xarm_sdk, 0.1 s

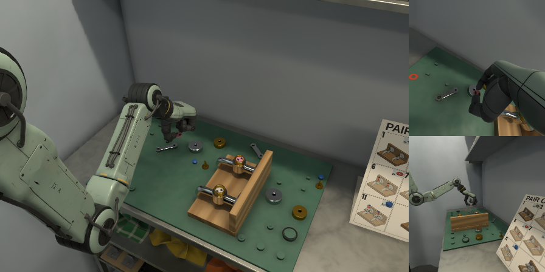R 585 169 103, 0 1 -100, 100 0 0, 7, tips 23 37 129, 24 73 131, 8 54 76, -13 51 68. Base. Camera 7 -443 841, 56 49 -66, 64 -77 -3
arm.set_servo_cartesian([585.5, 169.4, 102.7, 180.0, -0.4, 89.8])
arm.set_gripper_position(54)
arm.move_thumb(22.6, 37.3, 128.8)
arm.move_index(24.2, 73.5, 130.9)
arm.move_middle(8.4, 53.8, 76.2)
arm.move_ring(-13.4, 51.1, 67.7)
base.move(0.0, 0.0, 0.0)

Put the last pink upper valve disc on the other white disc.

arm.set_servo_cartesian([572.6, 138.3, 107.6, 180.0, -0.4, 98.3])
arm.set_gripper_position(0)
arm.move_thumb(22.9, 42.7, 126.5)
arm.move_index(25.0, 68.2, 128.3)
arm.move_middle(8.4, 53.3, 76.4)
arm.move_ring(-13.4, 50.7, 68.1)
base.move(0.2, 0.0, 0.0)
